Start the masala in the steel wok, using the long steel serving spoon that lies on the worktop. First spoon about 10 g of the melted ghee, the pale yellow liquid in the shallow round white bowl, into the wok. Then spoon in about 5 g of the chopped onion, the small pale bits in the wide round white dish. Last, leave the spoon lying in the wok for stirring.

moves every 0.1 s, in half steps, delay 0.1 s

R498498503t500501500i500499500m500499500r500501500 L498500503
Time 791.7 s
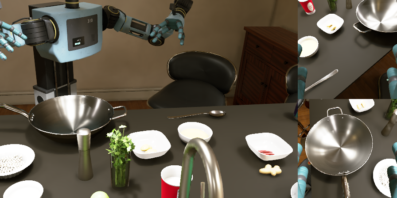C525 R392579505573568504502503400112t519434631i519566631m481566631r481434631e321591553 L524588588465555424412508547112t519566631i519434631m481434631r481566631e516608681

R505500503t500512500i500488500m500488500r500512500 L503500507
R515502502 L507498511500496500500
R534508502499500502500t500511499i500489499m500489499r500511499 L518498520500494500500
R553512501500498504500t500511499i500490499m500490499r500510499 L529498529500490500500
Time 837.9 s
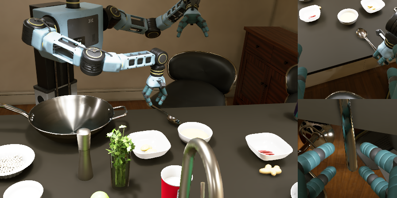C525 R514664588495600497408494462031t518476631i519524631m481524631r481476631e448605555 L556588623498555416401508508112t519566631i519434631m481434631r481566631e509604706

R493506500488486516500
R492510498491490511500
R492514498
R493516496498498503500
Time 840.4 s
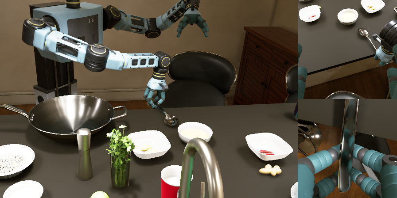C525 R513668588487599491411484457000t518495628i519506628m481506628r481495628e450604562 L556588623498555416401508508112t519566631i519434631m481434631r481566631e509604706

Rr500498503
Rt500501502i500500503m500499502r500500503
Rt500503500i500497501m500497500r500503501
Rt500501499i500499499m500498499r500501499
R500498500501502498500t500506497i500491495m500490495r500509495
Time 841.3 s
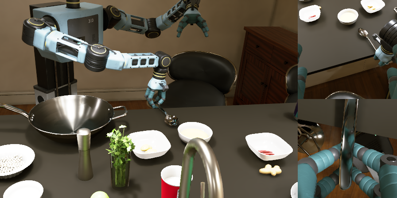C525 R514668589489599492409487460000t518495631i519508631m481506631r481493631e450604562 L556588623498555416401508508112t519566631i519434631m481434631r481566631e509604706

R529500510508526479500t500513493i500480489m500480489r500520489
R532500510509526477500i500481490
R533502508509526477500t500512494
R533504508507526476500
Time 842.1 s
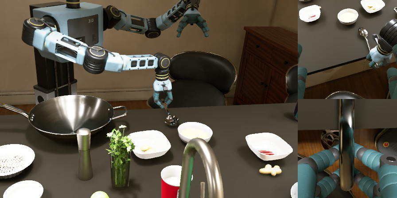C525 R526669591512599500402511486000t518496630i519507630m481505630r481494630e449606561 L556588623498555416401508508112t519566631i519434631m481434631r481566631e509604706

R511506502502510489500t500511495i500483491m500483491r500517491
R504504500501506494500t500505497i500492496m500492496r500508496
Rt500499500i500501500m500501500r500499500
Rt500497500i500503500m500503500r500497500
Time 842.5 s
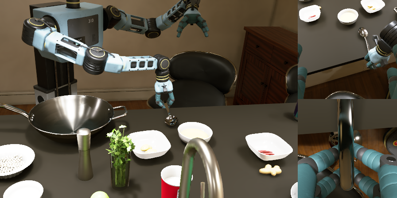C525 R528671591517599500402517492000t518495630i519507630m481506631r481493630e449607561 L556588623498555416401508508112t519566631i519434631m481434631r481566631e509604706

Rt500496500i500504500m500504500r500496500
Rt500487500i500512500m500512500r500488500
Rt500482500i500516500m500517500r500483500
Rm500515500
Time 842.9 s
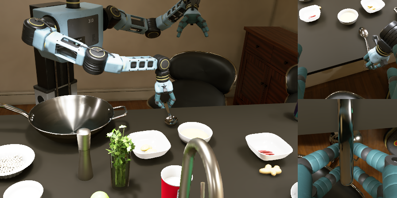C525 R528671592517599500402517492019t518482630i519518631m481517631r481483631e449607561 L556588623498555416401508508112t519566631i519434631m481434631r481566631e509604706

Rt500492500i500508500r500491500
hold
hold
R496492500
R496486500
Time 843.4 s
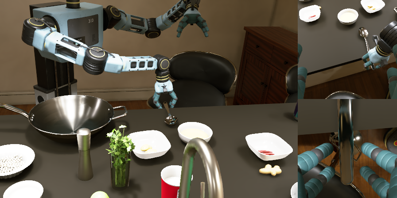C525 R528671592517599500402517492035t519475630i519525631m481526631r481474631e449607561 L556588623498555416401508508112t519566631i519434631m481434631r481566631e509604706

R496474500
R496464500
R497462498
R498466499
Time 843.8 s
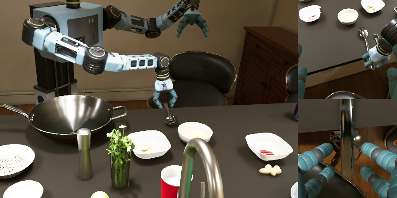C525 R528668592517599500402517492035t518475630i519525631m481526631r481474631e449606560 L556588623498555416401508508112t519566631i519434631m481434631r481566631e509604706

R497476498
hold
hold
hold
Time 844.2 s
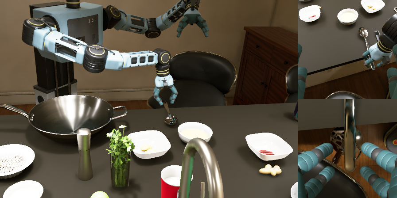C525 R528663591517599500402517492035t519475630i519525631m481526631r481474631e449604558 L556588623498555416401508508112t519566631i519434631m481434631r481566631e509604706

hold
R497496501 L496496500
R497486501e501490505 L496486500e501488498
R497468501e500474504 L496468500e502472497
R496448500e501456503 L496450500e503456495
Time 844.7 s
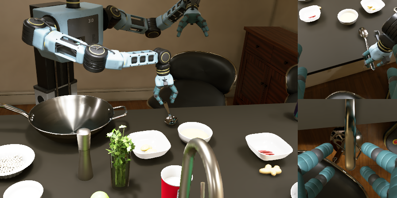C525 R529662592517599500402517492035t518475630i519525631m481526631r481474631e450603559 L556586623498555416401508508112t519566631i519434631m481434631r481566631e509602706

R496438500e502444501 L496436500e504444493
R494440499e501444503 L496440500e503446495
R497440498e501444503 L496440500e503444495
R497446498e500448504 L498446499e502448497
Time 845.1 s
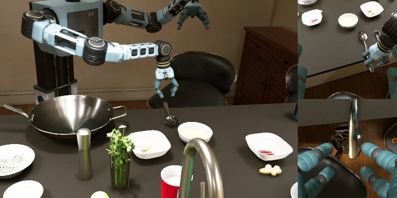C525 R528652592517599500402517492035t519475630i519525631m481526631r481474631e450594558 L556576623498555416401508508112t519566631i519434631m481434631r481566631e509594705

R498452499e501450505 L498452499e500450500
R496466500e500458507 L496466500e496460502
R496482500
hold
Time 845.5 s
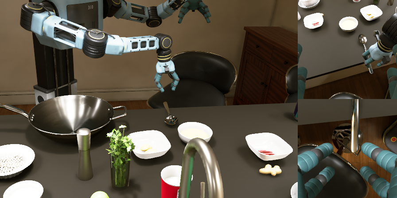C525 R528646592517599500402517492035t518475630i519525631m481526631r481474631e449587558 L556570623498555416401508508112t519566631i519434631m481434631r481566631e509587706

hold
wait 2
R499498506504502498500
R500502519511506493500
R505508538523510488500e495506492
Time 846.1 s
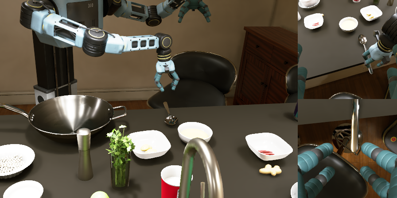C525 R529646592517598501402517493035t519475630i519525631m481526631r481474631e449587558 L556570623498555416401508508112t519566631i519434631m481434631r481566631e509586706

R508514561540516484500e493508484
R509516582558524481500e491510476
R505510604574534482500e485518470
R498502616591544485500e480524463
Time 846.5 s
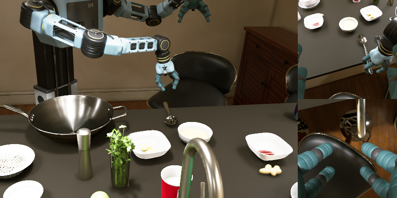C525 R531648602527594519404526507035t518475630i519526631m481526631r481474631e448589555 L556570623498555416401508508112t519566631i519434631m481434631r481566631e509586706

R491490620605554493500e475526460
R483476614618562501500e471528455
R476464595629572514500e468530453
R473458565638580527500e463532450
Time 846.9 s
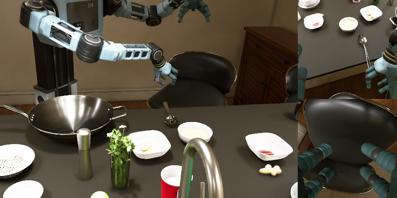C525 R531647622543571556413516547035t518475630i519526631m481526631r481474631e444593548 L556570623498555416401508508112t519566631i519434631m481434631r481566631e509586706

R472460527641588538500e458534449
R474470485641592545500e454534452
R473484449636596549500e452536452
R467506415628598551500e450536456
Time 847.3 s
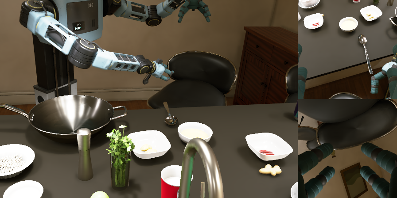C525 R529640627566530569447454571035t519475630i519526631m481526631r481474631e438596540 L556570623498555416401508508112t519566631i519434631m481434631r481566631e509586706

R462528389615598550500e450532458
R456548371600594546500e454526463
R450558370585588542500e460520469
R445562378568580534500e466516475
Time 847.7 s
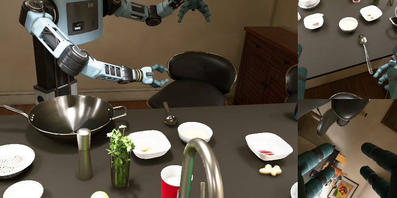C525 R523644610590515540497409541035t518475630i519526631m481526631r481474631e430601534 L556570623498555416401508508112t519566631i519434631m481434631r481566631e509586706

R444556394553568527500e474512482
R452546417537552520500e481510489
R465530446522536513500e488506493
R478518470e495504497
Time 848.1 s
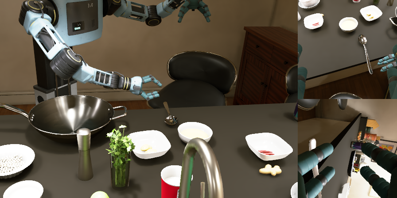C525 R515653593597521512520402509035t519475630i519526631m481526631r481474631e426602531 L556570623498555416401508508112t519566631i519434631m481434631r481566631e509586706

hold
hold
hold
hold
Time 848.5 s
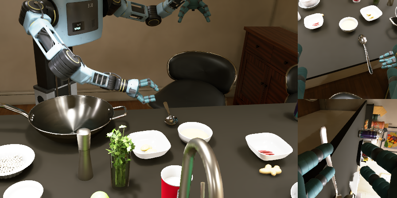C525 R514654591597523507523403505035t519475630i519526631m481526631r481474631e426602531 L556570623498555416401508508112t519566631i519434631m481434631r481566631e509586706

R500504500501500498500
R503512499
R510524499500500496500
R514536499
R519544500500498496500
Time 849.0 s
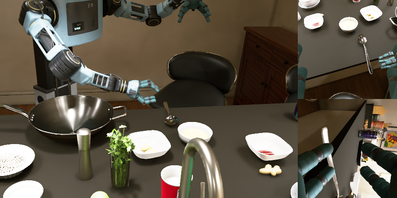C525 R515657591597522507521402505035t519475630i519526631m481526631r481474631e426605533 L556570623498555416401508508112t519566631i519434631m481434631r481566631e509586706

R521546501500498496500
R523542500
R525534501499500497500e516514535
R529524501
